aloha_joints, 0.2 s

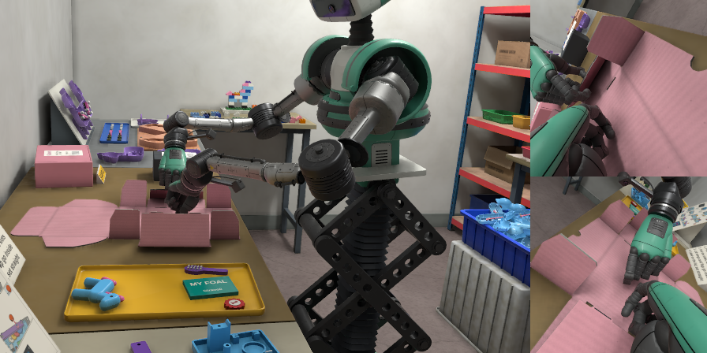R joints 43 35 -42 87 81 -74 -60, 487 -105 25, 1 3 -100, 4 100 3, 35, tips 15 9 109, 16 74 108, 7 44 74, -10 41 64, -21 39 58. L joints 52 40 -68 96 73 -45 -55, 492 43 1, 34 -2 -94, 3 100 -2, 27, tips 16 -18 107, 16 -76 107, 6 -43 74, -10 -41 66, -22 -39 60. Torso joints 256. Base. Camera 546 1434 495, -18 -95 -25, -98 17 6
[0.908, 0.704, -1.190, 1.678, 1.271, -0.783, -0.951, 0.29, 0.016, -0.018, 0.107, 0.016, -0.076, 0.107, 0.006, -0.043, 0.074, -0.010, -0.041, 0.066, -0.022, -0.039, 0.060, 0.743, 0.606, -0.739, 1.521, 1.405, -1.287, -1.039, 0.37, 0.015, 0.009, 0.109, 0.016, 0.074, 0.108, 0.007, 0.044, 0.074, -0.010, 0.041, 0.064, -0.021, 0.039, 0.058, 0.256, 0.000, 0.000, 0.000]

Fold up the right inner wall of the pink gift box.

[0.894, 0.696, -1.199, 1.653, 1.272, -0.769, -0.968, 0.35, 0.020, -0.014, 0.107, 0.015, -0.082, 0.110, 0.006, -0.043, 0.074, -0.010, -0.041, 0.065, -0.021, -0.039, 0.059, 0.702, 0.576, -0.705, 1.459, 1.476, -1.244, -1.134, 0.33, 0.016, 0.013, 0.109, 0.017, 0.075, 0.108, 0.007, 0.044, 0.074, -0.010, 0.041, 0.065, -0.022, 0.039, 0.059, 0.255, 0.000, 0.000, 0.000]
